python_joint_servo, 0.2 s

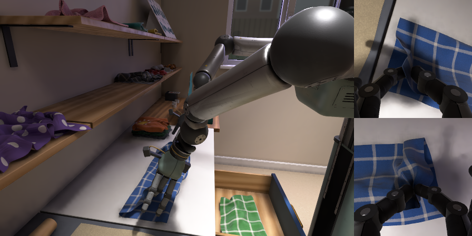R joints 97 19 -124 98 -51 -23 -105, 608 -96 847, 44 0 -90, 1 -100 0, 0, tips 0 -8 144, 23 77 145, 0 9 147, -23 87 141. L joints 97 49 -125 106 -42 -28 -116, 605 273 852, 49 1 -87, 22 -97 11, 0, tips 0 5 145, 23 -86 142, 0 -11 148, -23 -78 145. Torso joints 744. Base. Camera 445 797 1268, 16 -93 -32, -98 -18 2
right.servo_j([1.698, 0.340, -2.172, 1.709, -0.888, -0.401, -1.832])
right.gripper.move(0.000)
right.move_thumb(0.000, -0.008, 0.144)
right.move_index(0.023, 0.077, 0.145)
right.move_middle(0.000, 0.009, 0.147)
right.move_ring(-0.023, 0.087, 0.141)
left.servo_j([1.690, 0.852, -2.178, 1.858, -0.734, -0.487, -2.017])
left.gripper.move(0.000)
left.move_thumb(0.000, 0.005, 0.145)
left.move_index(0.023, -0.086, 0.142)
left.move_middle(0.000, -0.011, 0.148)
left.move_ring(-0.023, -0.078, 0.145)
torso.move(0.744)
base.move(0.000, 0.000, 0.000)

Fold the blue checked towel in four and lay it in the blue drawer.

right.servo_j([1.669, 0.332, -2.181, 1.713, -0.881, -0.416, -1.821])
right.move_thumb(0.000, 0.006, 0.137)
right.move_middle(0.000, -0.015, 0.133)
right.move_ring(-0.023, 0.089, 0.140)
left.servo_j([1.643, 0.865, -2.164, 1.867, -0.728, -0.512, -2.061])
left.move_thumb(0.000, -0.028, 0.121)
left.move_middle(0.000, 0.039, 0.109)
torso.move(0.746)
